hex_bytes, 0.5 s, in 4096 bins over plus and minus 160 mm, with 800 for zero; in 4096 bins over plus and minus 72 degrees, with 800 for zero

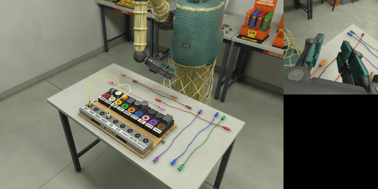R 180 834 1333, 86 50 -11, -13 0 -99, 42. Base. Camera 1034, -1 60 80, 100 1 0

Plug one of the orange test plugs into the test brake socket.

3B9753B4F5AE90B90DA0E800800800
